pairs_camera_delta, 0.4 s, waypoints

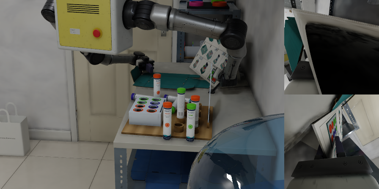R 408 -106 2077, -4 -19 98, -89 -44 -12, 22. L 50 -143 2242, 43 42 -80, 90 -16 40, 0. Base. Camera 1528, 0 -94 -34

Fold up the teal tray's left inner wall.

R: position x=-3 y=+1 z=-1 rotation rx=-0.1 ry=+0.0 rz=+0.0 grip=-11 | L: position x=+0 y=+0 z=+0 rotation rx=+0.0 ry=-0.8 rz=-0.2 | base forward=+0 left=+0 turn_left=+0.0
